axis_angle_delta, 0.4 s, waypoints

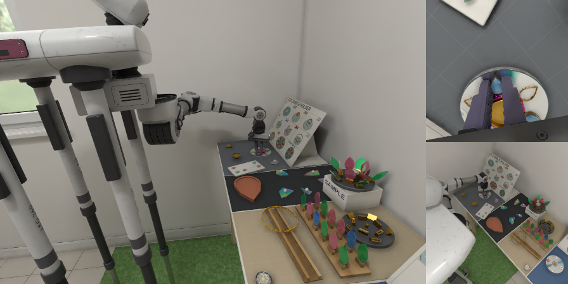R 715 310 24, 0 0 -100, -80 59 0, 14. Base. Camera 299 -702 546, 14 91 -38, 98 -19 -9

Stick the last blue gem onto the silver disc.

position: 0.0 0.0 -0.2; rotation: 0.31 0.08 -0.95 0.3; gripper: 2.8
base: 0.0 0.0 0.0
